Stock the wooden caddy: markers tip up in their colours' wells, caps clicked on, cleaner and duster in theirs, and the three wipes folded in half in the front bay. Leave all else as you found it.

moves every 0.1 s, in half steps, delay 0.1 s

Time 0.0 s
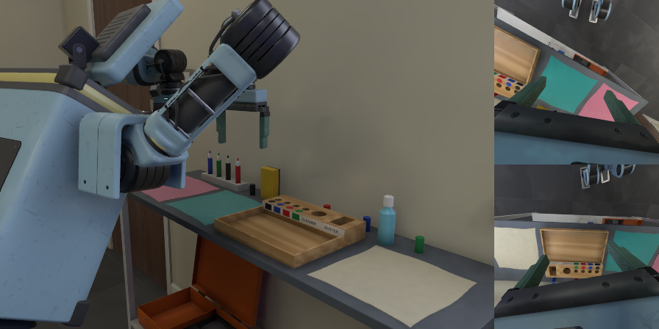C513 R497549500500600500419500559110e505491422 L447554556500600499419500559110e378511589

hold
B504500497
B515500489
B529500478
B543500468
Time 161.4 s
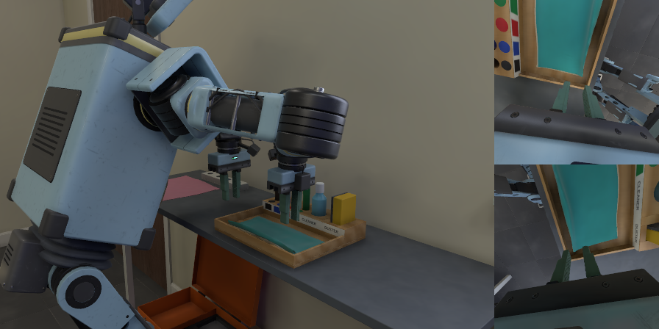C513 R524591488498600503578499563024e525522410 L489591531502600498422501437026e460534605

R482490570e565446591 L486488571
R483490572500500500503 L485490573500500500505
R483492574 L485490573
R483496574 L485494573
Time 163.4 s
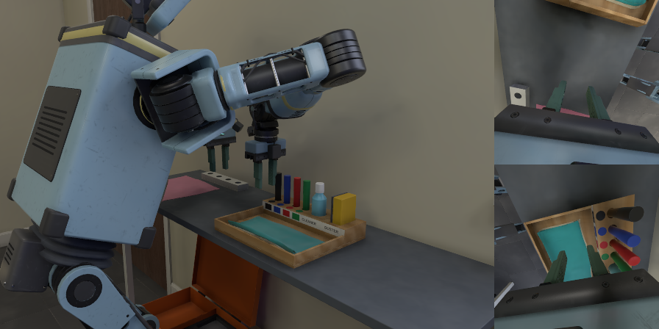C513 R512585536499600502578500562039e546499472 L478583579502600498422501437039e427528639

B500501500
B500505500
B500510500
B500515500
B500520500
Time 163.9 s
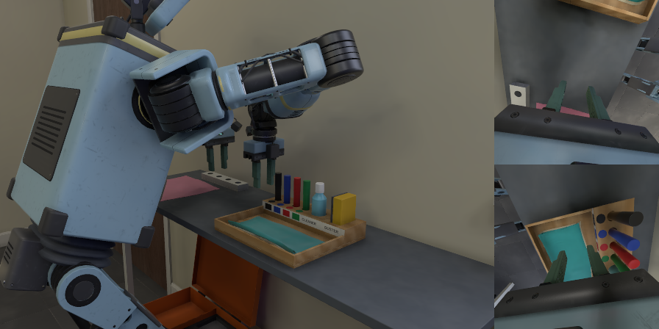C513 R511585538498600503578500562039e545499474 L477583581502600499422501437039e426528641

B500524500
B500528500
B500531500
B500533500
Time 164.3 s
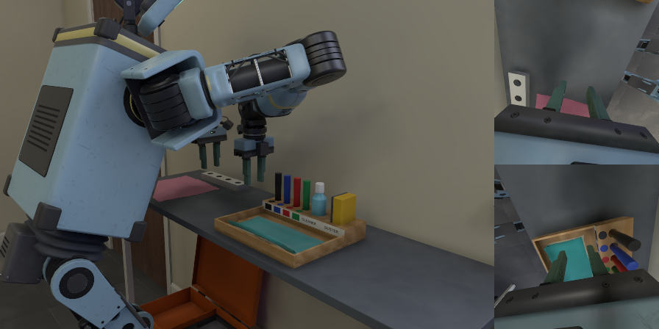C513 R504585547498600503578500562039e538499482 L470583590502600499422501437039e420528649

B500534500
B501536501
B501536501
B500535500
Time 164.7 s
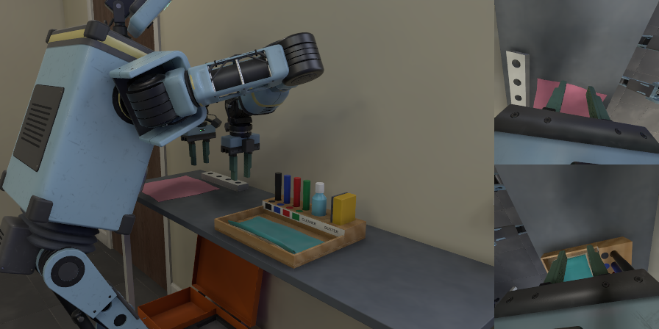C513 R494585559499600502578500563039e529499494 L460583603502600499422501437039e410528661

B500534500
B500533500
B500530500
B500526500
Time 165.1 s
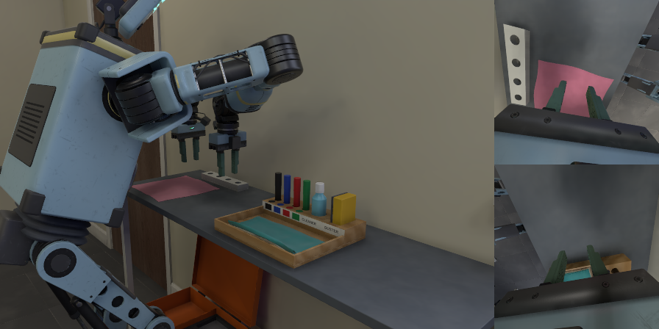C513 R484585571499600502578500563039e519499506 L450583614502600498422501437039e400528673

B500522500
B500518500
B500514500
B500509500
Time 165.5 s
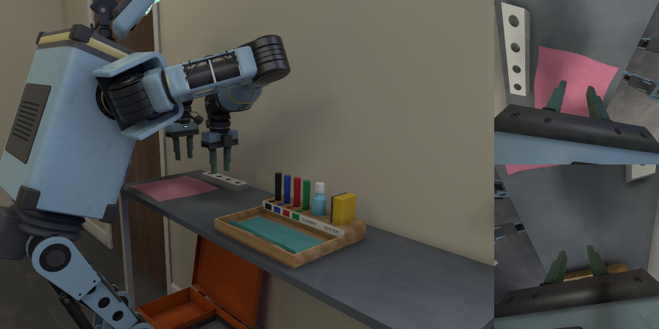C513 R478585578499600502578500563039e513499514 L444583622502600498422501437039e394528681

hold
hold
B500501500
B500502500
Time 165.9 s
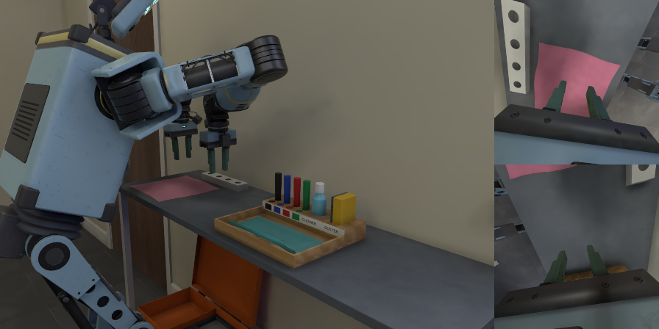C513 R478585579499600502578500563039e511499516 L443583623502600498422501437039e392528683

B500504500
B500505500
B500505500
B500505500
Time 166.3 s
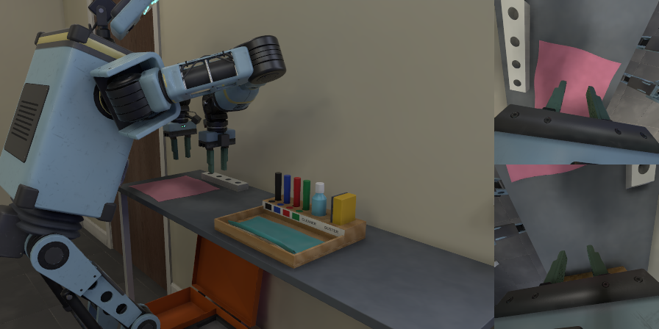C513 R477585581499600502578500563039e510499517 L442583624502600498422501437039e391528684

B500506500
B500507500
B500508500
B500509500
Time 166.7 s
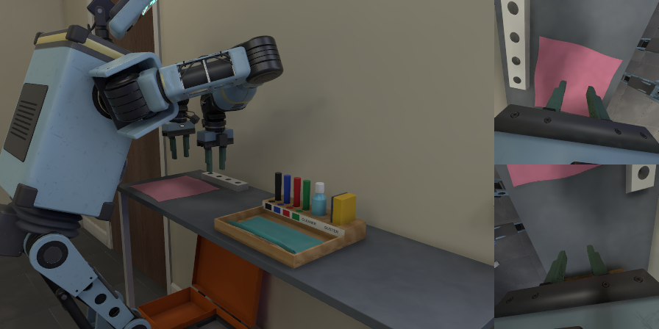C513 R475585583499600502578500563039e509499519 L441583626502600498422501437039e390528686

B500509500
B500509500
B500510500
B500510500
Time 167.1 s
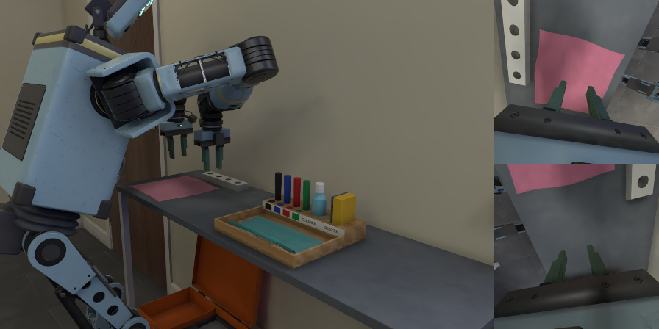C513 R472585586499600502578500563039e506499522 L438583629502600498422501437039e387528689

B500510500
B500511500
B500511500
B500510500
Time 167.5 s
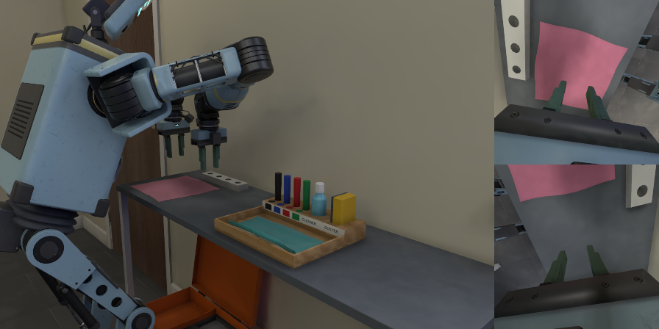C513 R469585590499600502578500563039e503499525 L435583633502600498422501437039e384528692

B501510501
B501510500
B500510500
B500510500
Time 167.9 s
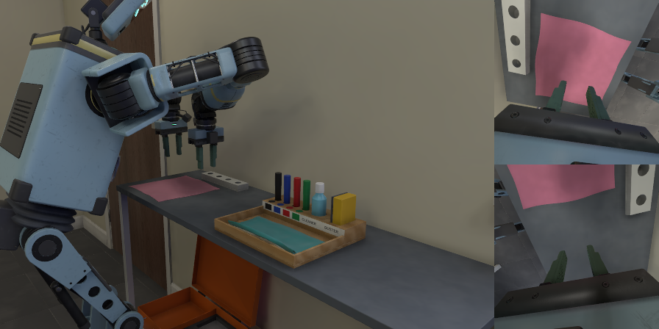C513 R467585594499600502578500563039e501499529 L432583637502600498422501437039e382528696

B500510500
B500509500
B500508500
B500508500
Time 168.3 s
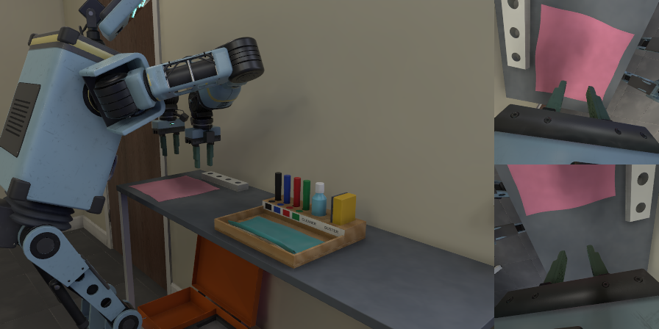C513 R464585597499600502578500563039e498499532 L430583640502600498422501437039e379528699

B500507500
B500506500
B500506500
B500505500
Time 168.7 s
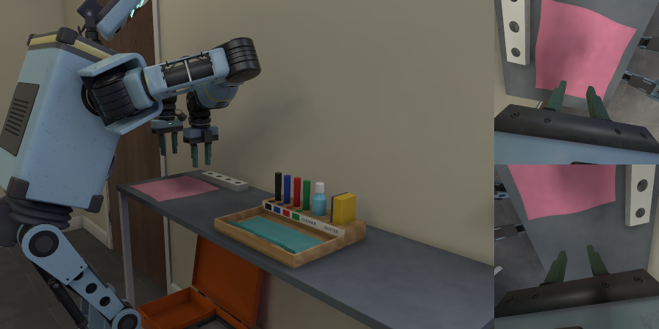C513 R462585599499600502578500563039e496499535 L428583642502600498422501437039e377528702

B500504500
B500503500
hold
hold
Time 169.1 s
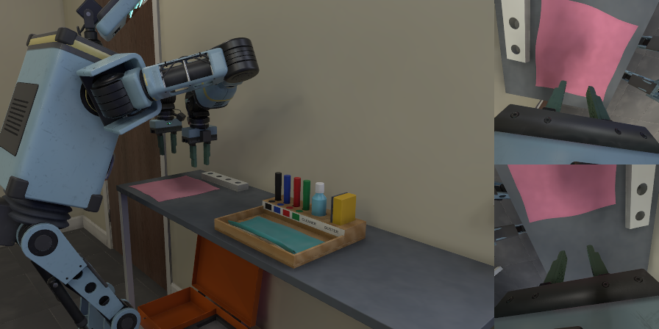C513 R461585600499600502578500563039e495499536 L427583644502600498422501437039e376528703

hold
hold
hold
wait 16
B497503500
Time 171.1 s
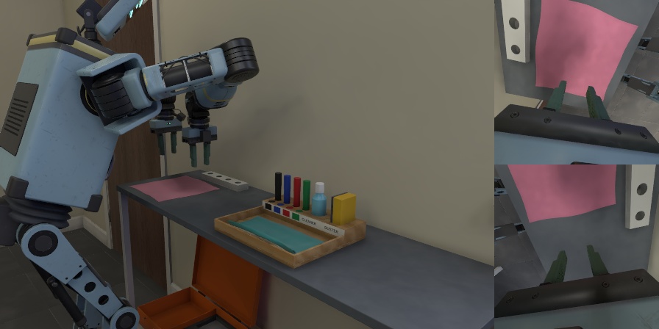C513 R461585600499600502578500563039e495499536 L427583644502600498422501437039e376528703

B492510500
B486519500
B481525500
B478529500
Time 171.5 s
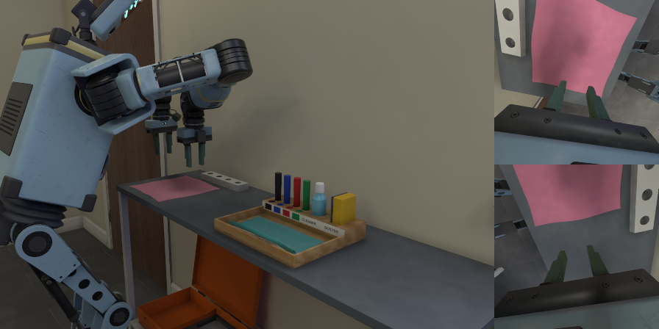C513 R455585602498600502578500563039e490499537 L420584645502600499422501437039e371528705

B477530500
B478527500
B482522500
B488516500
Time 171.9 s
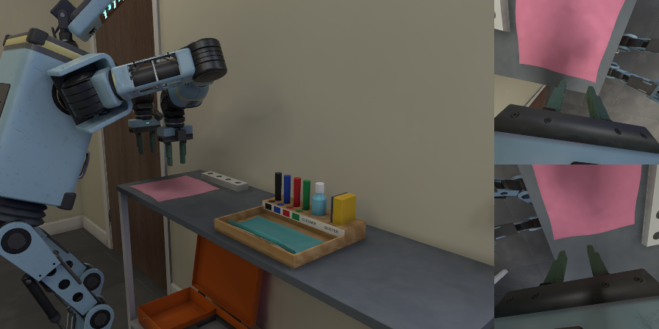C513 R438585606499600502578500563039e474499541 L404583649502600498422501437039e355528708

B494508500
hold
hold
hold
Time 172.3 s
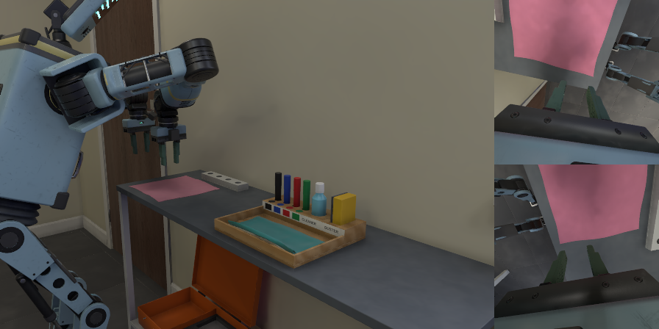C513 R435585607499600502578500563039e468499542 L400583650502600498422501437039e349528709

hold
hold
hold
hold
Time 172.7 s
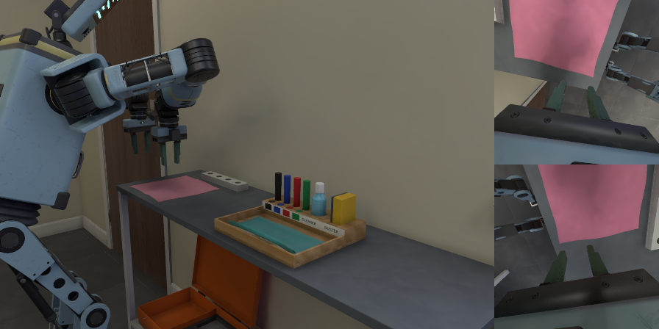C513 R435585606499600502578500563039e469499542 L401583650502600498422501437039e350528709

R504506501 L504506503
R509512504 L507512506
R514518509 L514520509
R520524510 L520526512
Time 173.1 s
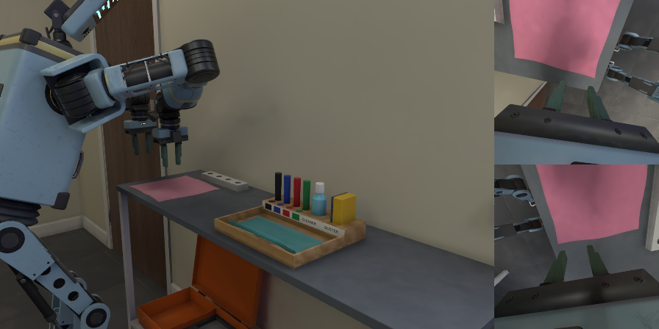C513 R436587607499600502578500563039e469499543 L402585650502600498422501437039e349528709

R522530511 L522532515
R526534513 L523534515
R525534515 L525536515
R526534513 L525538517
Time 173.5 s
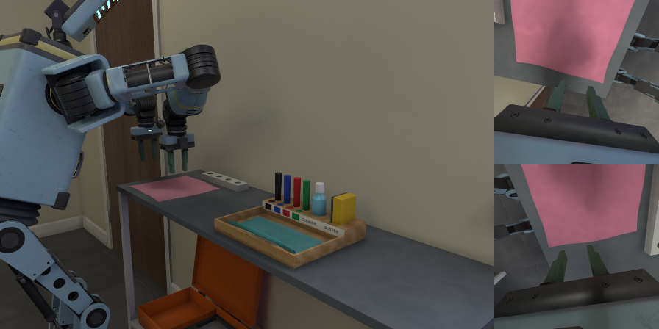C513 R441593610498600502578500563039e470503545 L407592654502600498422501437039e350532708

R526534513 L525536515
R524536511 L525536515
R520536510e505530507 L520538512
R516538509e504530509 L516540509
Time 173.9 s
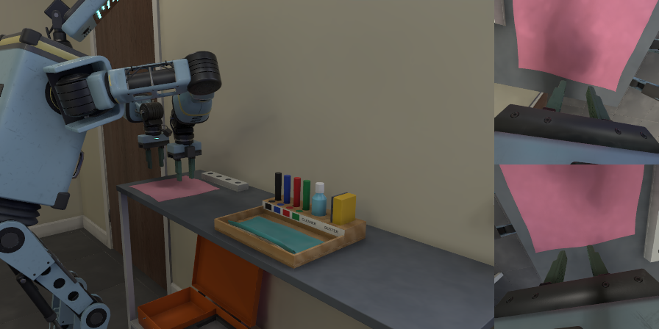C513 R447601613499600502578500563039e470507548 L412601657502600498422501437039e352536707

R511540506 L511542506
R505540503 L507542506
R502540500 L502540502
R502536500 L500538500e500512492
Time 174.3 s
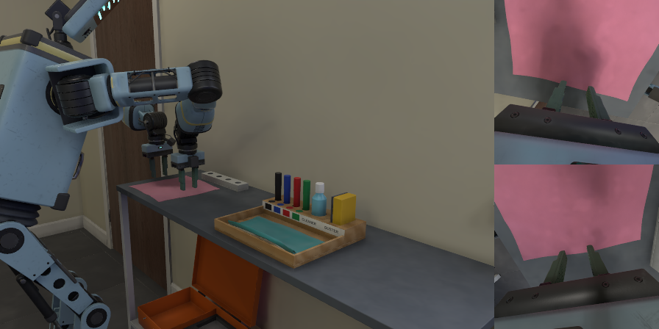C513 R449610614498600502578500563039e471513550 L414610659502600498422501437039e352541705

R500528500 L502528500
R500518500 L500518500
L498512500
R498510500500500500497 L498512500500500500497
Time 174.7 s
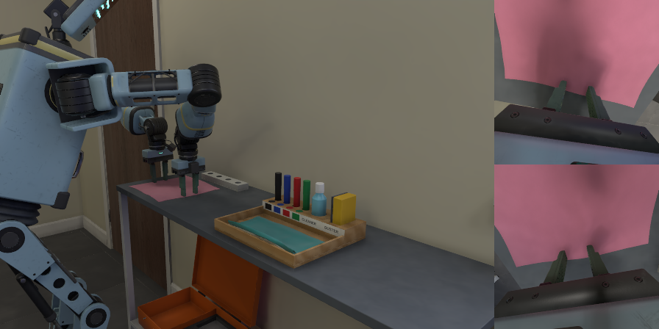C513 R449615614499600502578499563038e470515552 L415614659502600498422501437039e352543704

hold
R500508500
hold
hold
R502508500500500500490 L500510502500500500490
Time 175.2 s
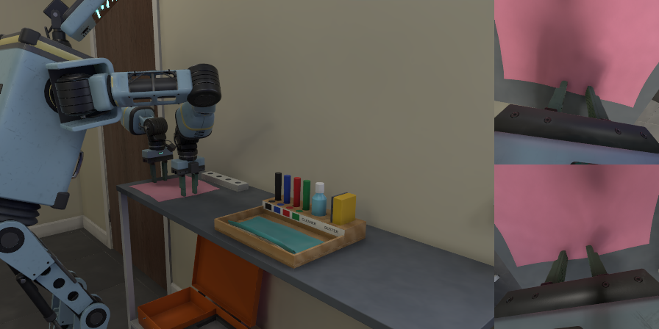C513 R449615614499600502578500563036e470515553 L414614658502600498422500437036e352543704

R502508500500500500490 L500510502500500500490
R504508501502500500490 L503510505502500498490
R502508500502500500490 L503510505502500498490
R502508500500500500491 L502510502500500498491
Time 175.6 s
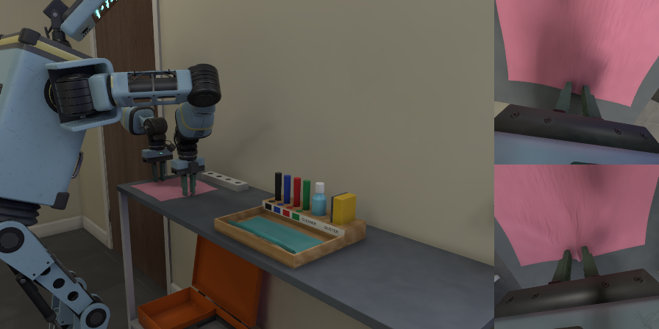C513 R448615614498600502578500563018e470516553 L414614658502600498422500437018e353543704

R502508500500500500491 L502510502500500498491
R504508501500500500495 L501510504500498500495
hold
hold
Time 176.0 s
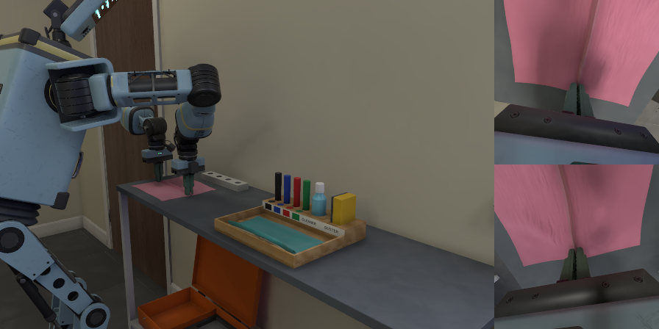C513 R448615614498600502578500563002e470516553 L414614658502600498422500437003e352543704

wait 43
R502504498 L501506504
R502498498e502504492 L501498504
R502488500 L501490504
R500476500 L502478502
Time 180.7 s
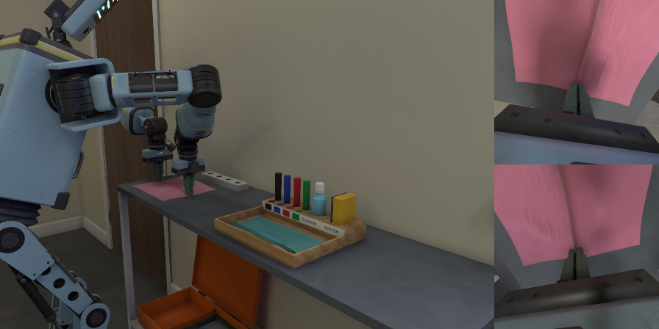C513 R449614614498600502578500563002e470516552 L414614658502600498422500437003e352543704

R500468500 L500468500
R498466498 L498464500
R500460500 L500460500
R500454500 L500454500
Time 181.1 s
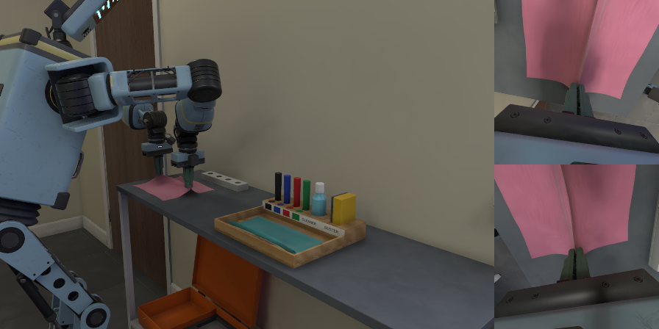C513 R449607614498600502578500563002e470512550 L414607658502600498422501437003e352540705

R500450500 L498450500
R498446498e497474483 L500444500
R500444500e498476481 L500444500
R500446500 L500444498
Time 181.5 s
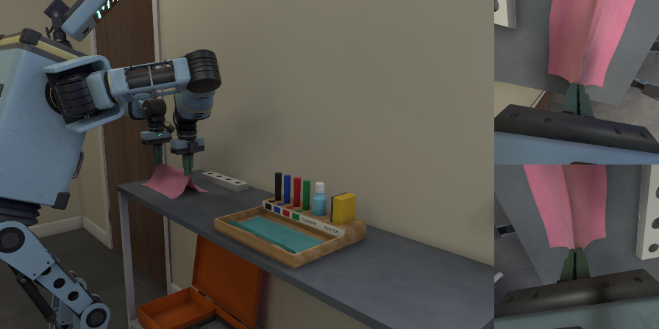C513 R449595614498600502578500563002e470506547 L414595658502600498422501437003e352534707

R500446500 L498446500
R498444500 L500444500
R498444500 L500444500
R500446500500500500500 L500446498
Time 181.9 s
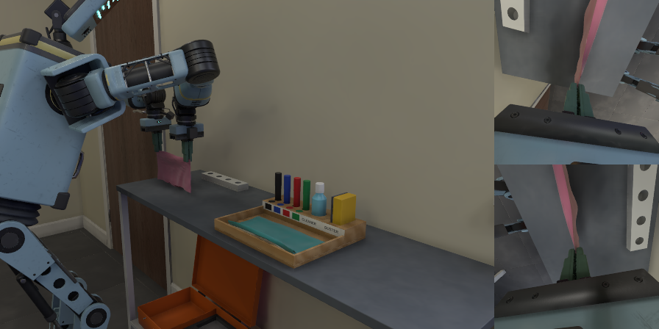C513 R449583614498600502578500563002e469499544 L414582658502600498422501437003e353528707

R500448498e495482485 L500448498
R503452495 L503450495
R511462486 L511462486
R519476475 L519476475
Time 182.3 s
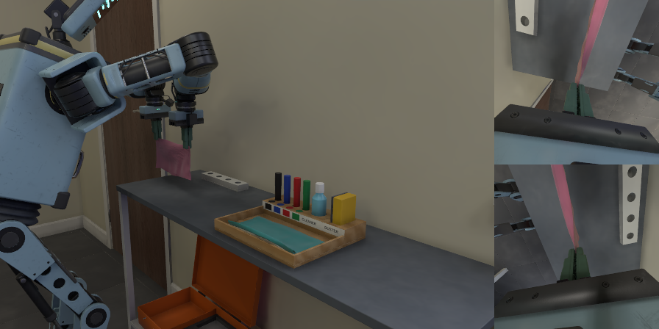C513 R449572613499600502578500563002e467494540 L415571657502600498422501437003e353522707

R528488465 L528488465
R533496458 L533496458
R535500456 L535500456
R535502456e498518449 L535500456e542490464
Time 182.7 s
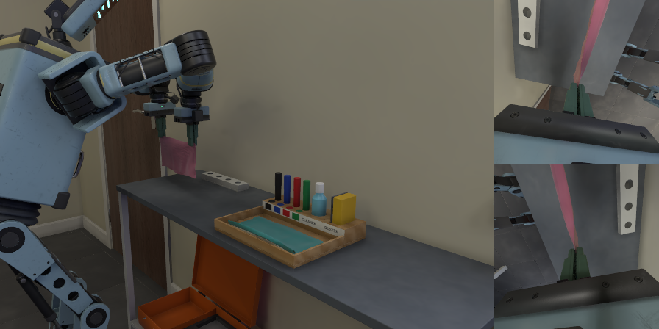C513 R456569605498600503578500563002e467494531 L421568650502600498422500437003e361520702

R533502456 L533502456
R533500456 L535500456
R533498456 L535500456
R534502454 L536500454
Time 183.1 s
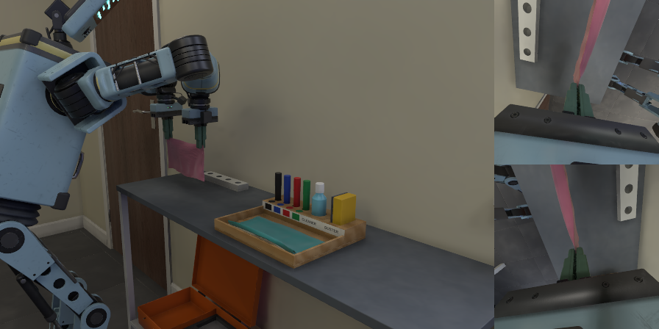C513 R463569596499600503578499563002e466497520 L429568640502600498422500437003e370519694

R535502456 L536502454
R535500456 L533500456
R533500458 L531500459
R530500463 L530500461
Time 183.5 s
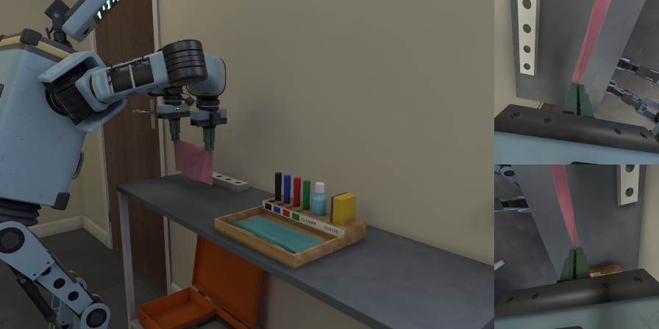C513 R471569586499600502578500563002e464500510 L437569630502600498422500437003e378518684

R525500466 L527500467
R522500470e491518472 L524500470
R519500475 L519500475
R516502481 L514502480
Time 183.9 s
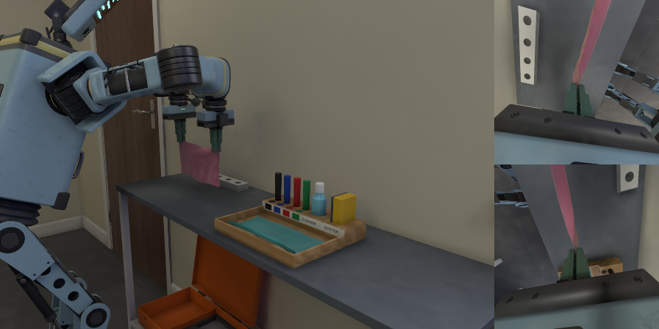C513 R477569579499600503578499563002e461503503 L443568623502600498422500437003e383518675

R511500486 L511502486
R508500489 L508500489
hold
hold
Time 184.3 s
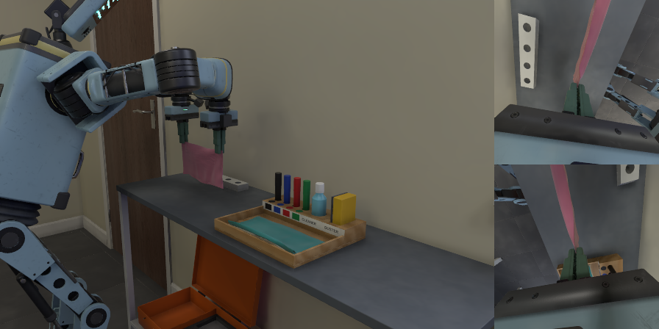C513 R479569576499600502578499563002e460505500 L445569620502600498422500437003e385518671

L500500500
hold
R500500500
hold
hold
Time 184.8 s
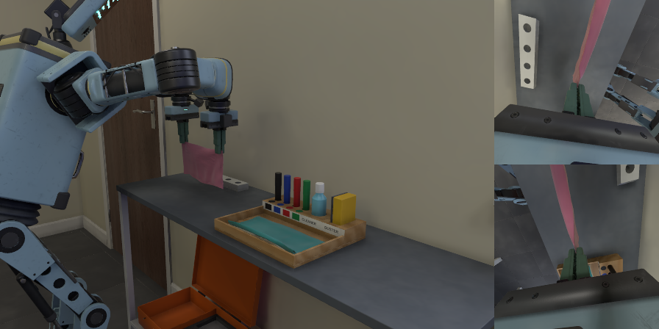C513 R479569576499600502578499563002e460505500 L445569620502600498422501437003e385518670

hold
hold
hold
hold
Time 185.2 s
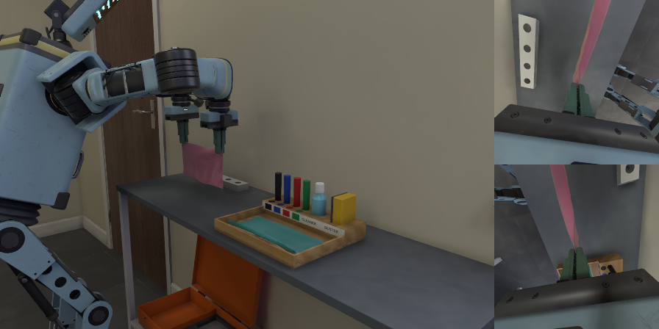C513 R479569576499600502578499563002e460505500 L445569620502600498422501437003e385518670

B500498500
B500496500
B500492500
B500489500
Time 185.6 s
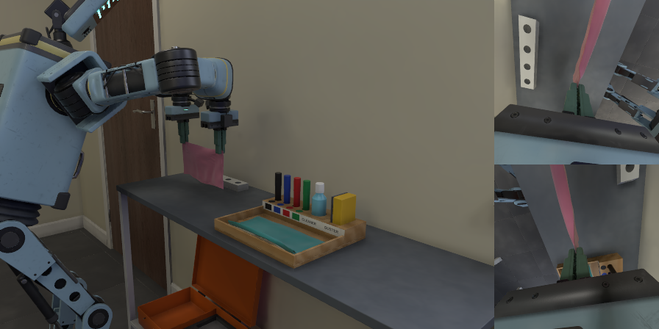C513 R480569575499600502578499563002e461505500 L446569619502600498422501437003e386518670

B500486500
B500483500
B500480500
B500477500
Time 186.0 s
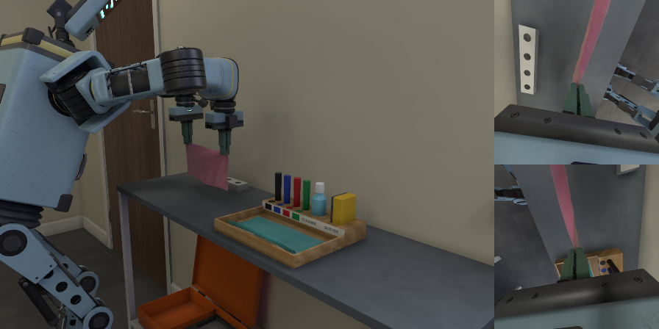C513 R484569570499600502578499563002e465505495 L450569614502600498422501437003e389518665

B500475500
B500472500
B500470500
B500468500
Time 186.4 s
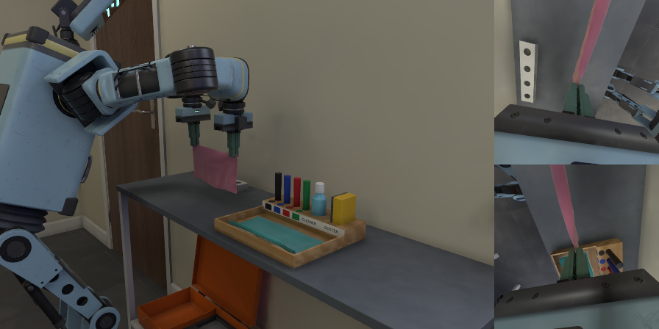C513 R492569561499600502578499563002e472505487 L458569605502600498422501437003e396518657

B500466500
B500465500
B500464500
B500463500
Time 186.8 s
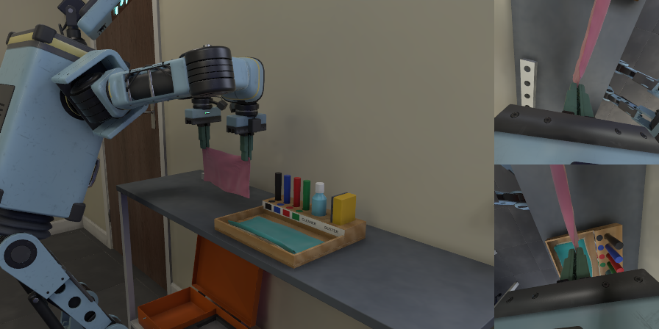C513 R501569549499600502578499563002e481505475 L467569593502600498422501437003e406518645

B500463499
B500462499
B500461500
B500461500
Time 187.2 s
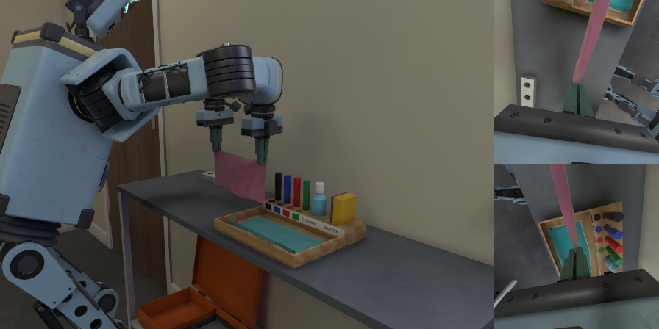C513 R512569536499600502578499562002e491505462 L478569580502600498422501437003e416518632

B500462500
B500463500
B500464500
B500465500
